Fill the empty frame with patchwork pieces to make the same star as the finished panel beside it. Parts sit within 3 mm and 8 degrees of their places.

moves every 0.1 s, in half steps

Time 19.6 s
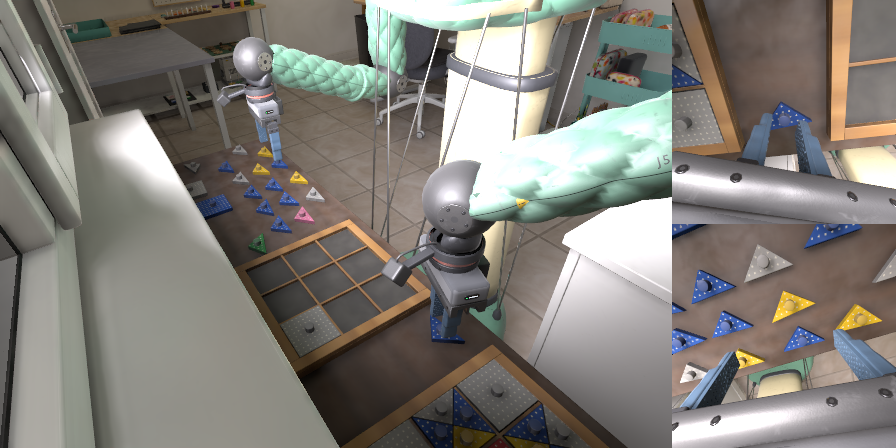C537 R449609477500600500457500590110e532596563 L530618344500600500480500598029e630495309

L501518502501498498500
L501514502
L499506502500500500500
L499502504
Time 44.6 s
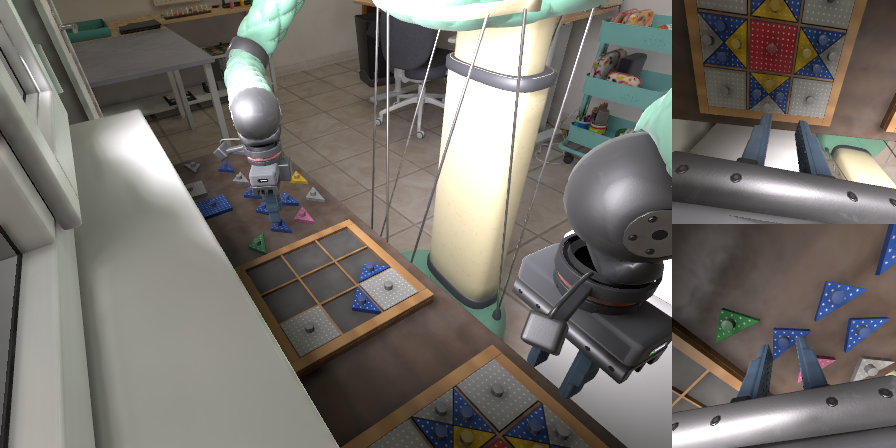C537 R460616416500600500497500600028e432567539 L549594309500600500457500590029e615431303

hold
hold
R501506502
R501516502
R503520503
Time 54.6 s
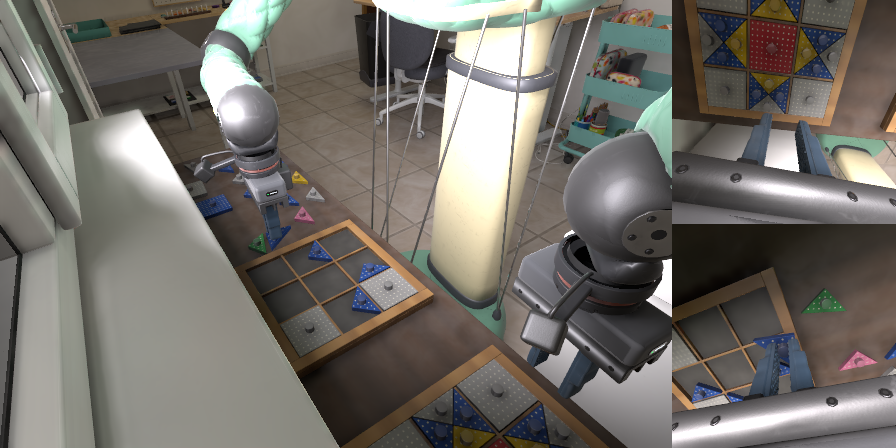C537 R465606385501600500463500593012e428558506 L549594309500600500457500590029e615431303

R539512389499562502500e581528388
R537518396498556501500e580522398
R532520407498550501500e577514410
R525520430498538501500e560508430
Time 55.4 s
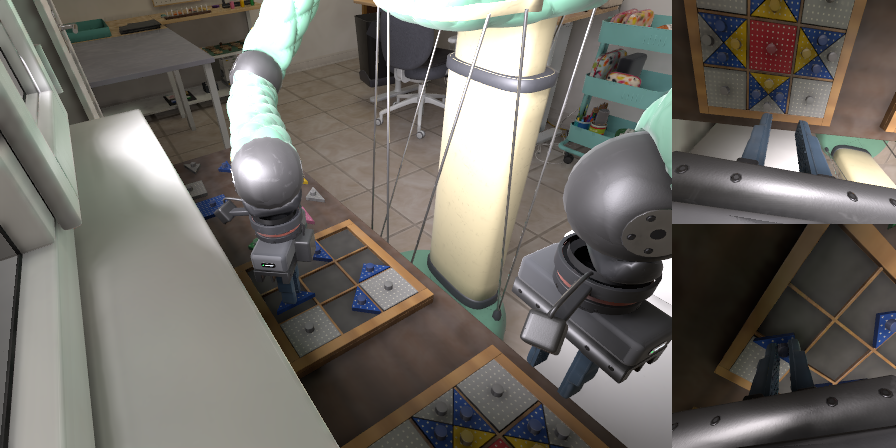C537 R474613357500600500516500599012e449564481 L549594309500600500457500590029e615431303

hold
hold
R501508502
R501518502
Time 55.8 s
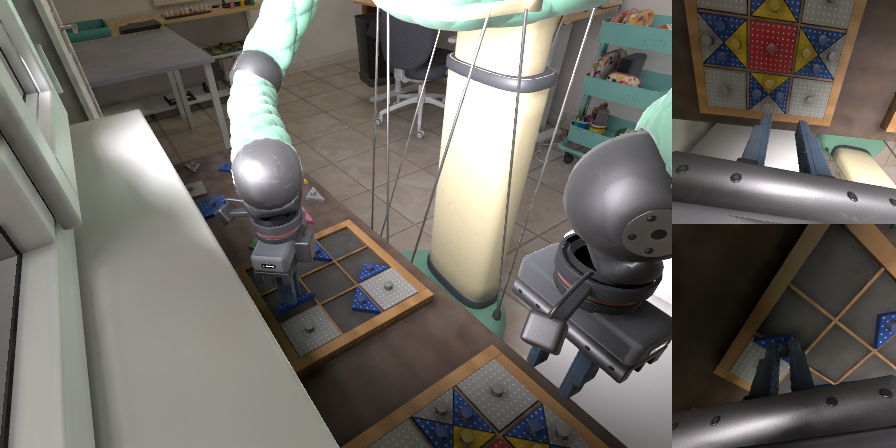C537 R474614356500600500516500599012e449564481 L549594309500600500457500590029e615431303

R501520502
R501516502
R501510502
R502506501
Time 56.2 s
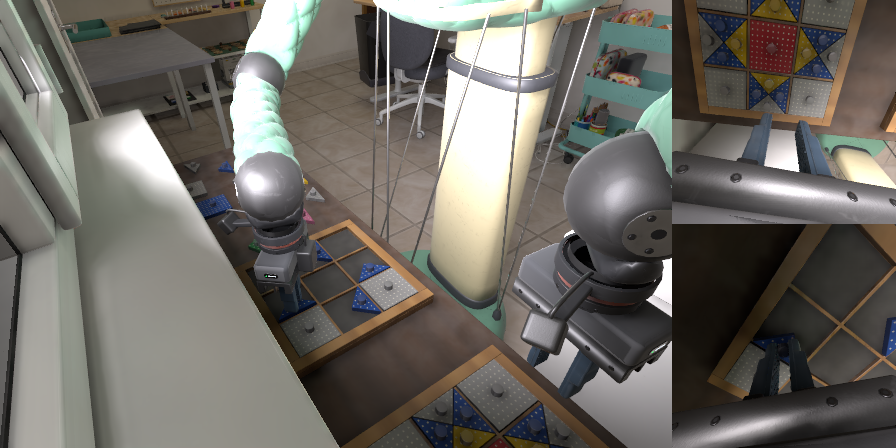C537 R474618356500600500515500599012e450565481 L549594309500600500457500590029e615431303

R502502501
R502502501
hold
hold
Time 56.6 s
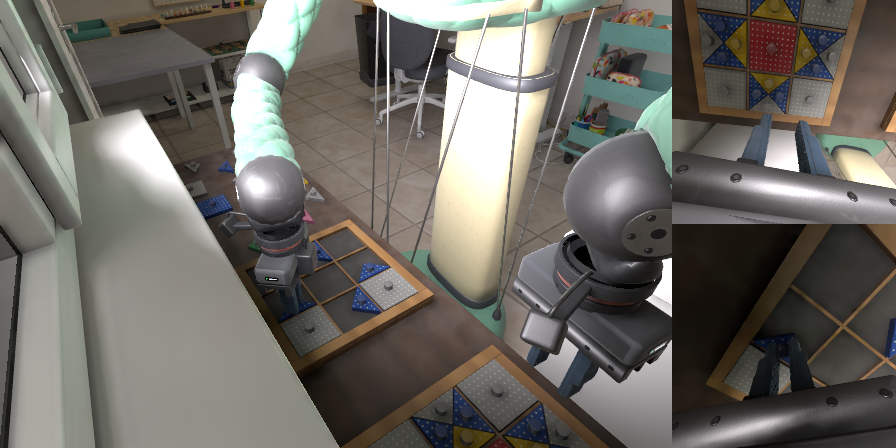C537 R474619356500600500516500599012e451565481 L549594309500600500457500590029e615431303

R501498502501500498510
R501498502500500500507
hold
R501496502498500499500
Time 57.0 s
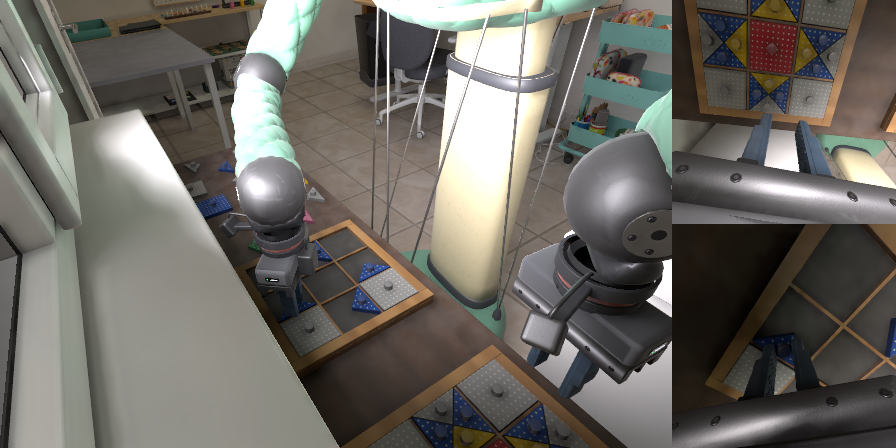C537 R474619356500600500516500599019e451565481 L549594309500600500457500590029e615431303

hold
hold
R499494502
R499486502
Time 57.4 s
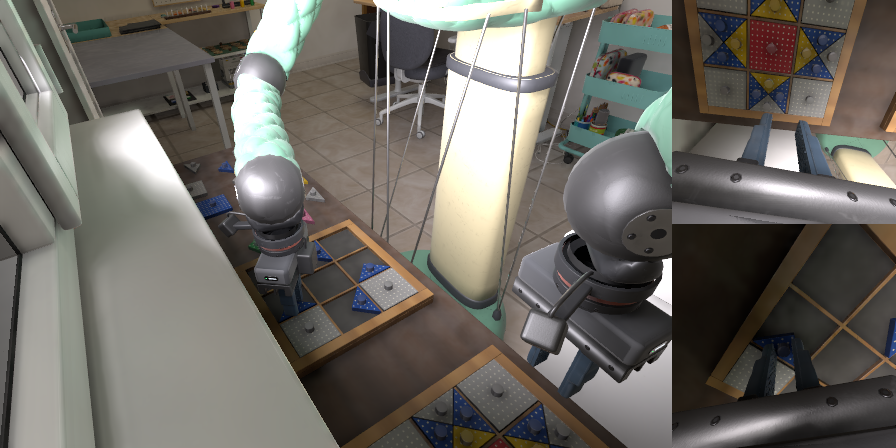C537 R474618356500600500516500599019e451566481 L549594309500600500457500590029e615431303

R501478504
R501468517500498500500
R502462536500496500509e480494513
R502462565500492500500e470500539
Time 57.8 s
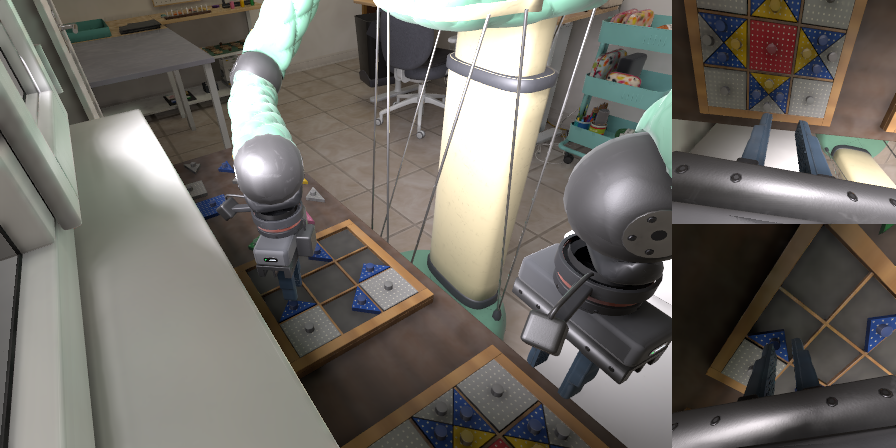C537 R474613359500600500514500599019e448565484 L549594309500600500457500590029e615431303

R503466597500490500500e464508566
R503478616500486500500e466512586
R503486626502484501500e466510594
R504492628502486501500e469508599
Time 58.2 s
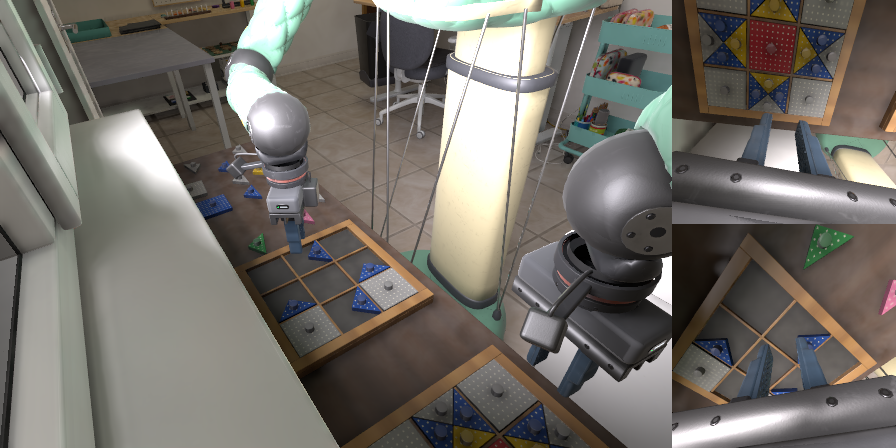C537 R475608382500600499505501600028e440567503 L549594309500600500457500590029e615431303

R504496628500486500500e470504602
R503498630501484498500e473500607
R502502634502484499500e474496609
R504508628502484501500e479492606
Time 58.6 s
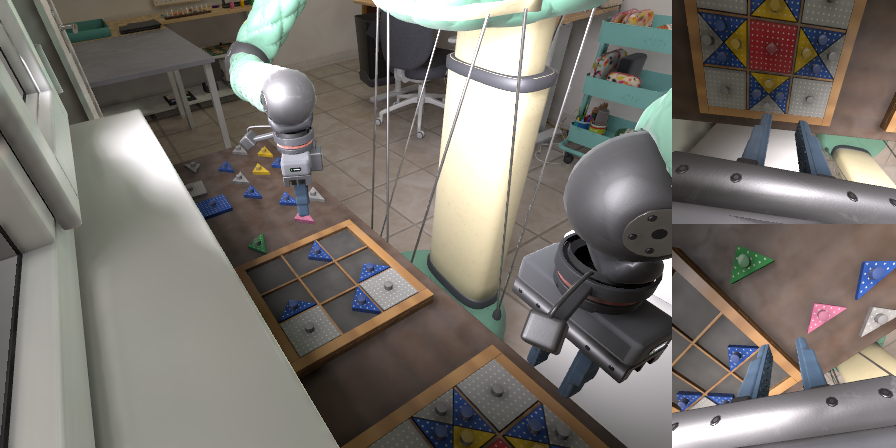C537 R476608409500600499494501600028e434568527 L549594309500600500457500590029e615431303

R503516630502484501500e482488609
R503522624502486501500e487486609
R502526615500488500500e490484603
R502526592501488498500
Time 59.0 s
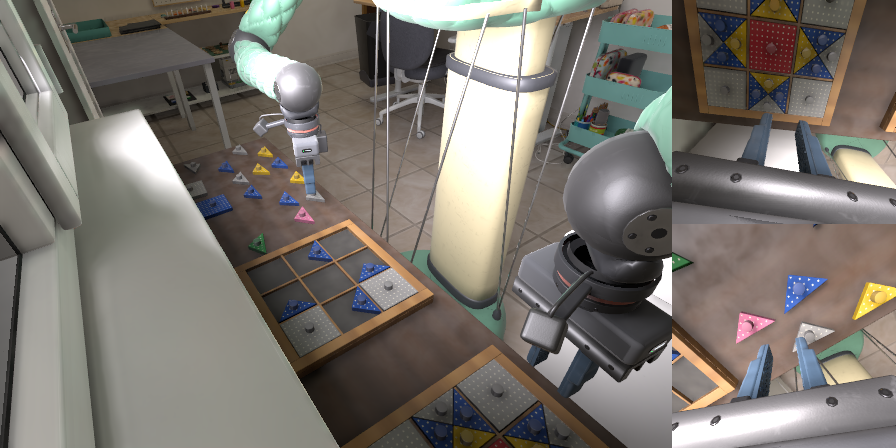C537 R477613437500600499483501598028e432565552 L549594309500600500457500590029e615431303

R502520565501492498500
R502514536
R502508515502498501500
hold
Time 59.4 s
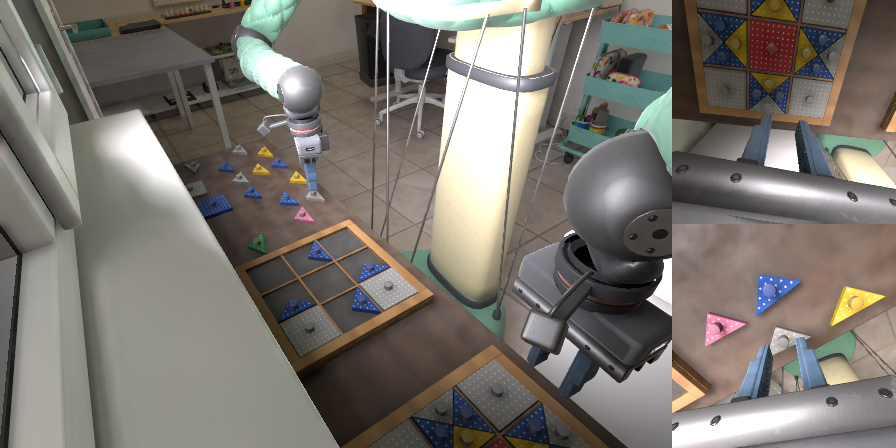C537 R477616443500600500479500598028e432563561 L549594309500600500457500590029e615431303

hold
hold
hold
R501506504
R501516502
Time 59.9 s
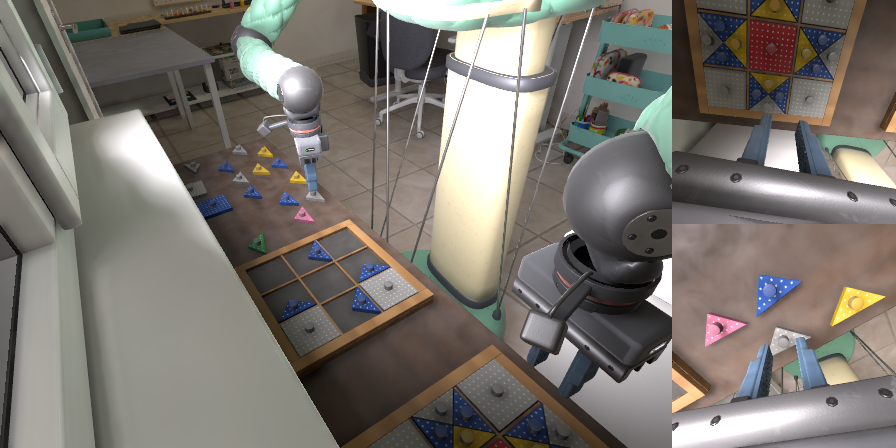C537 R477616443500600500480500598028e432563561 L549594309500600500457500590029e615431303

R502522501
R502518501
R499514502
R499508502
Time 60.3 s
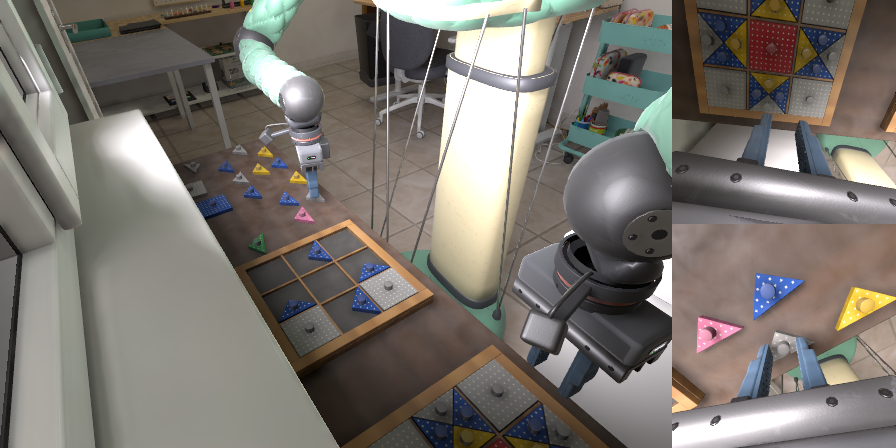C537 R477621443500600500480500598028e433564561 L549594309500600500457500590029e615431303

hold
hold
R499498502498500499472
hold
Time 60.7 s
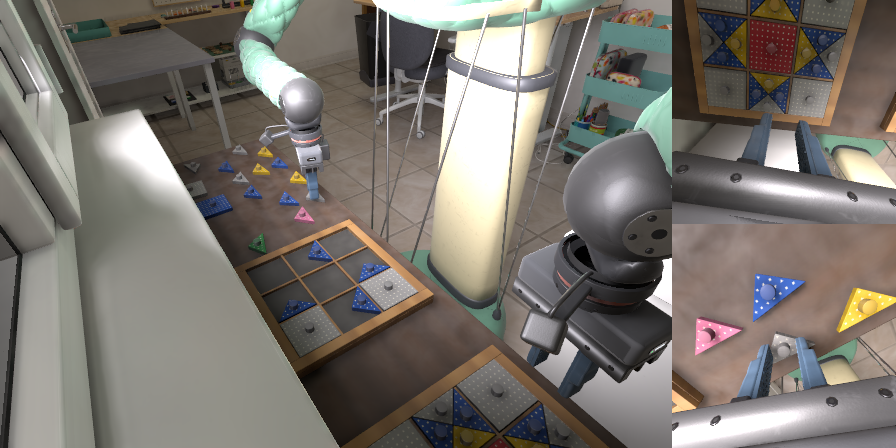C537 R477621443500600500480500598028e433564562 L549594309500600500457500590029e615431303

hold
hold
hold
hold
R501484502
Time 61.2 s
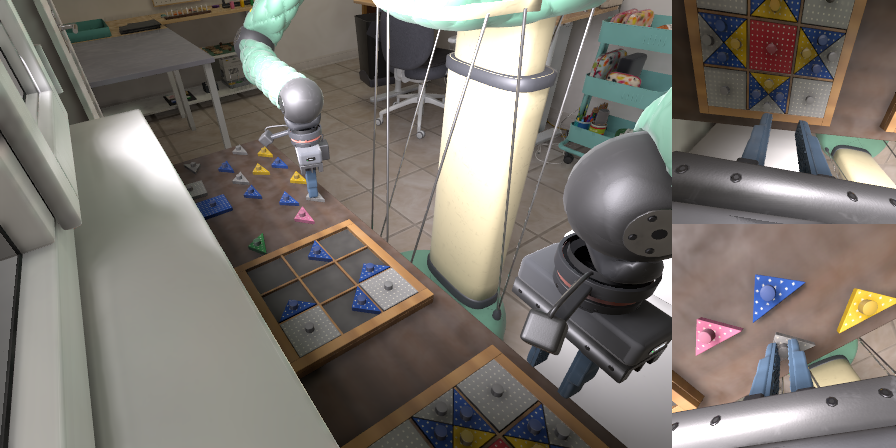C537 R477622443500600500480500598012e433564562 L549594309500600500457500590029e615431303

R502470501e490494485
R507454490e486494471
R516444473
R530444446500498500500
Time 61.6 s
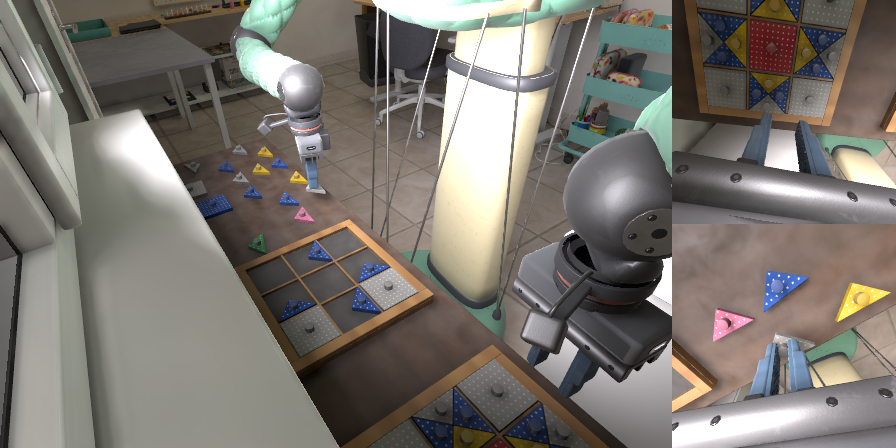C537 R478615441500600500480501598011e431564557 L549594309500600500457500590029e615431303

R541456425502496501500
R550470406500496500500e514520375
R555484397500496500500e521518371
R555494397500494500500e530518376
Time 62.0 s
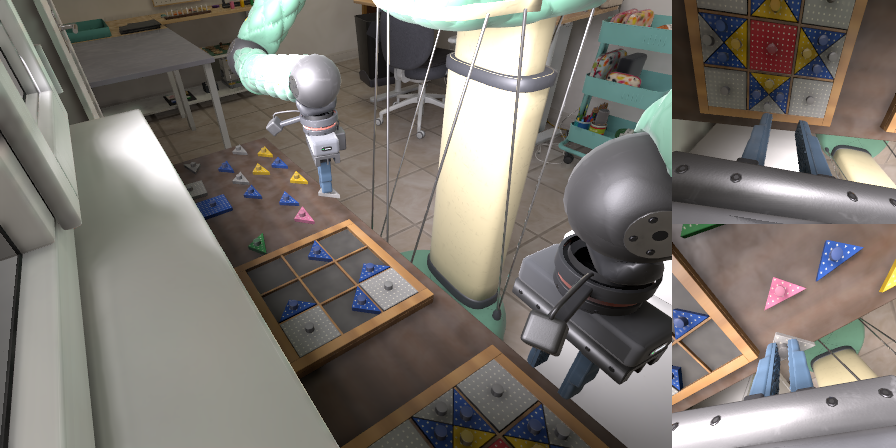C537 R486607424500600500477500597011e434568534 L549594309500600500457500590029e615431303

R559498392498494499500e537516373
R556504396498496499500e539512380
R556508396498496499500e545508384
R552514403498496499500e546504395
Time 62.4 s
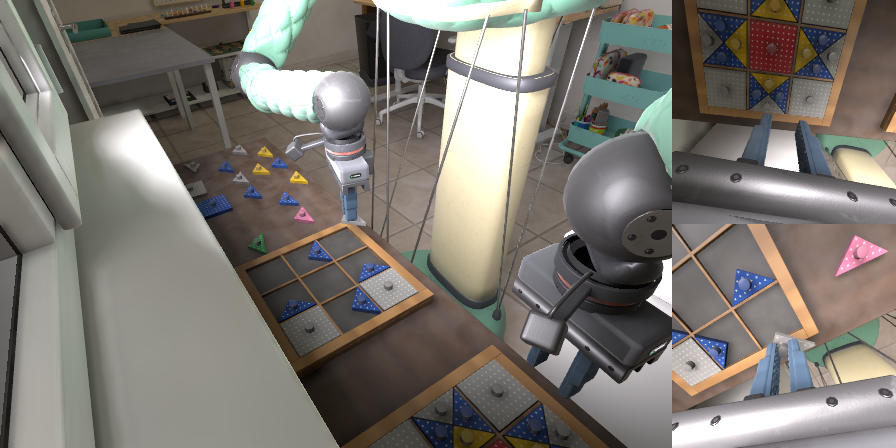C537 R499608398501600501473499596011e442571509 L549594309500600500457500590029e615431303

R546518414498496501500e544500409
R535520437e534500433
R521516463498498499500
R508508486
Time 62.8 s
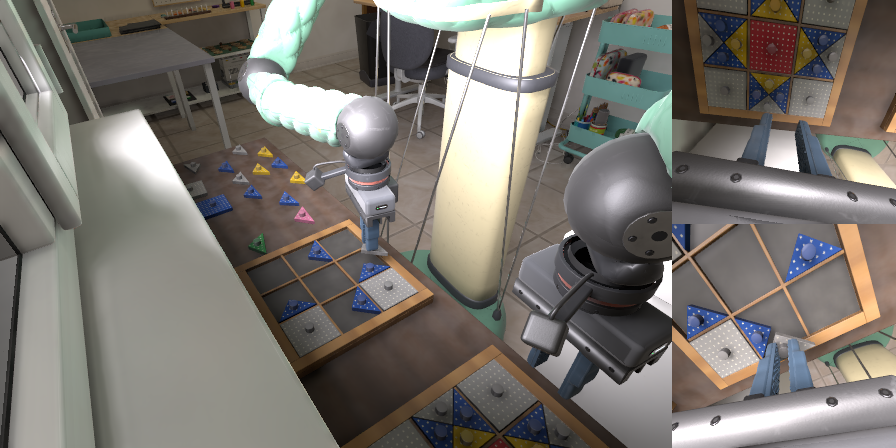C537 R507612384500600500471500596011e449571496 L549594309500600500457500590029e615431303

R503502497
hold
hold
hold
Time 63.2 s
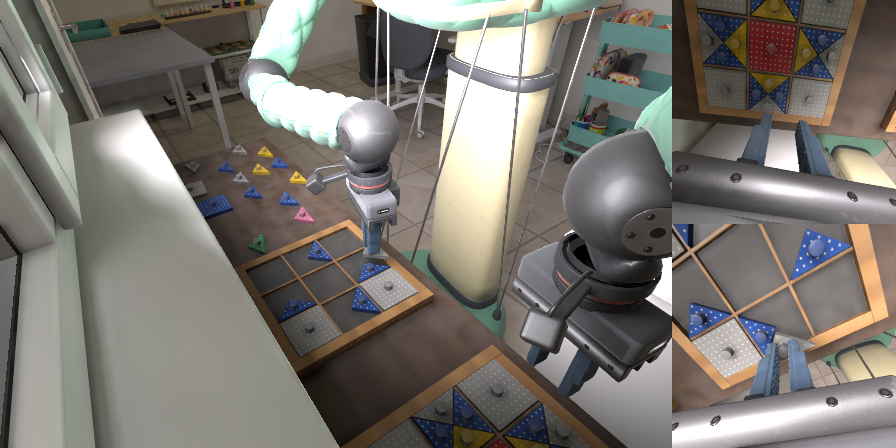C537 R507613383501600500471500596011e450571495 L549594309500600500457500590029e615431303

R501508502
R501516502
R501520504
R501518504
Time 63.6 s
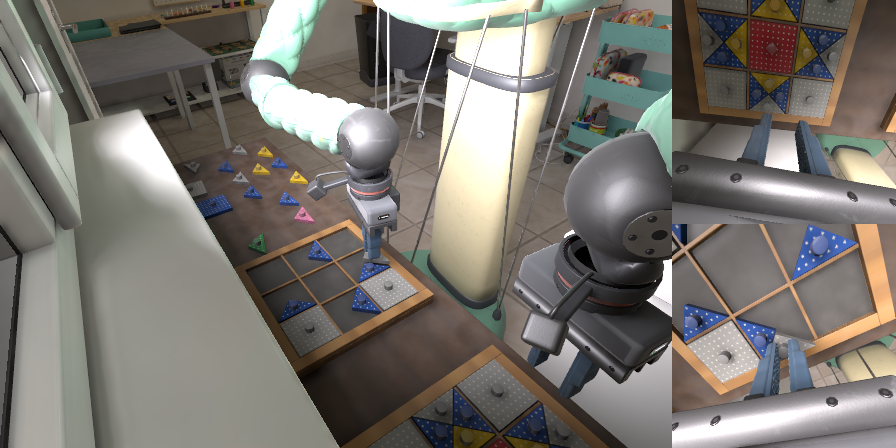C537 R507616383501600500471500596011e450572496 L549594309500600500457500590029e615431303

R501512502
hold
R503502503
R503502503
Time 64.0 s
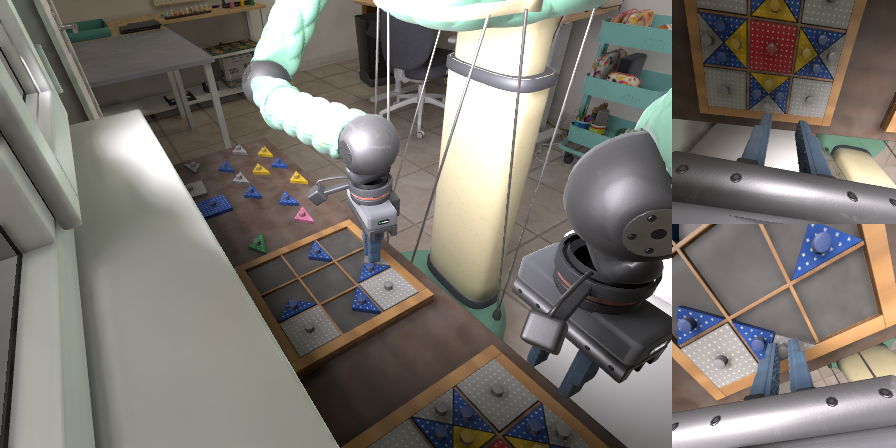C537 R507618383501600500471500596011e451573496 L549594309500600500457500590029e615431303

hold
hold
R501498502500500500510
R501498502500500500508
hold
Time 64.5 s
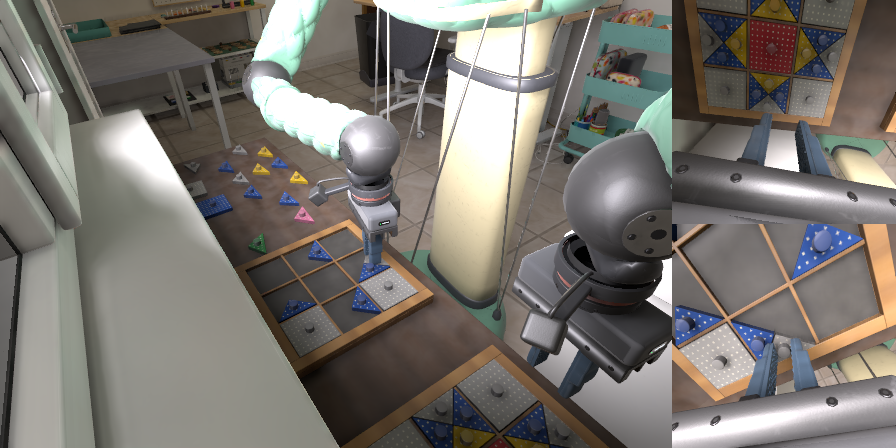C537 R507619383500600500471500596021e451573496 L549594309500600500457500590029e615431303

hold
hold
R499496502
R499490502
R501484502
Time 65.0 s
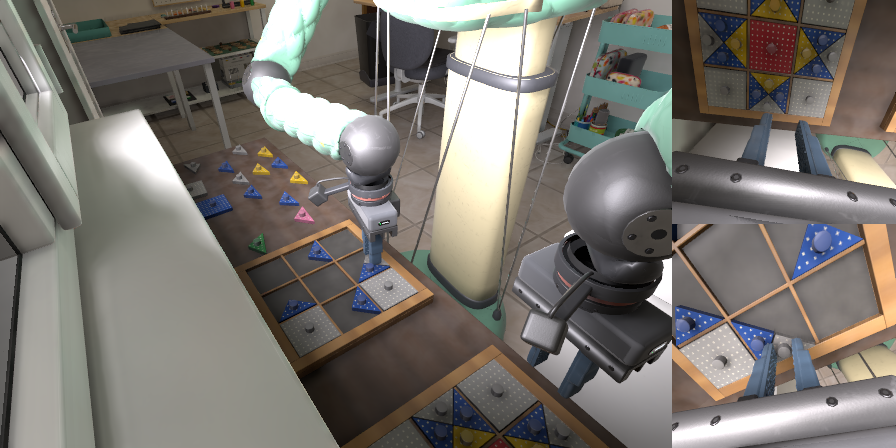C537 R507618383501600500471500596019e451573496 L549594309500600500457500590029e615431303

R495474509
R486464519500502500500
R470460539500506500509e472490525
R452466563500508500500e462492551
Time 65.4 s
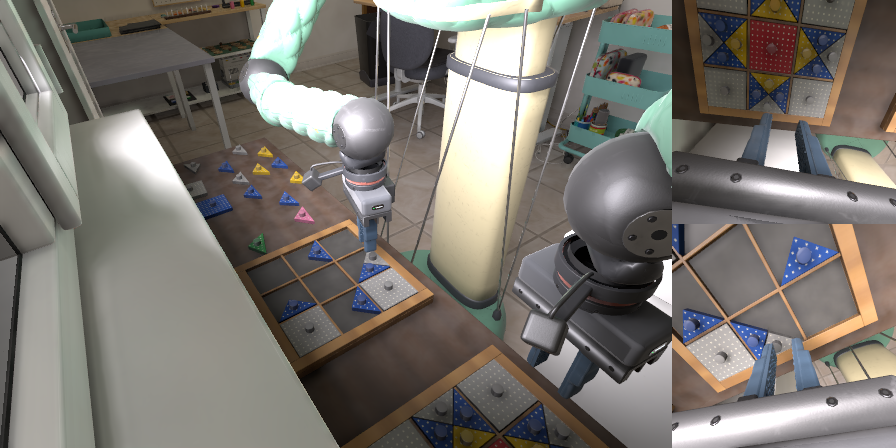C537 R504612387501600500473500596023e448572499 L549594309500600500457500590029e615431303

R434474583500510500500e455492576
R424482594500512500500e456494593
R421490598500514500500e457490602
R421496600502514501500e461486605
